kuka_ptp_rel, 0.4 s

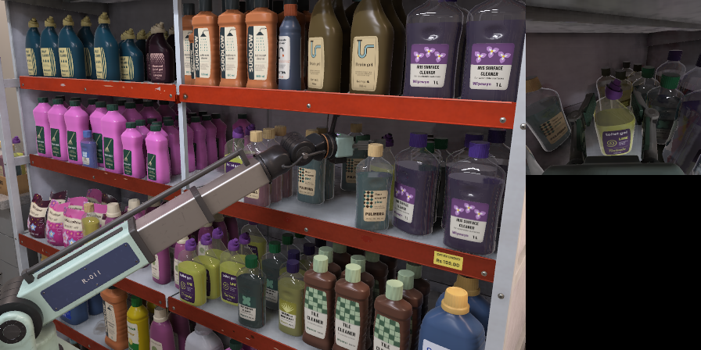R joints 37 116 144 144 15 -27 -13, 784 -516 1291, 86 -50 0, -50 -86 0, 57. Torso joints 467. Base. Camera -413 -1030 1530, 78 57 -25, 59 -81 0

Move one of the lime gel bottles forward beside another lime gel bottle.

PTP_REL {A1 -0.24, A2 -0.75, A3 10.1, A4 10.1, A5 -0.14, A6 0.78, A7 0.04}
